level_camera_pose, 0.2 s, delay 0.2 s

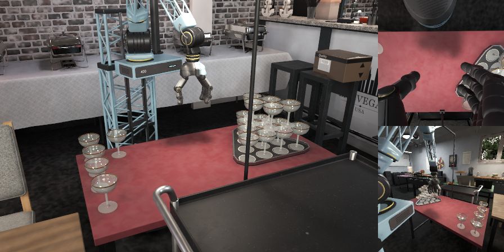R 14 450 1394, 1 100 0, 94 0 34, 102, tips 0 -63 176, 30 54 178, 0 63 178, -30 54 178. Base. Camera 689, 0 39 92, 100 1 0
R504612598501600500594500534102t500500500i500500500m500500500r500500500 B500500500

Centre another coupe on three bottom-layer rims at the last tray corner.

R479616592500600500597500523102m500501500
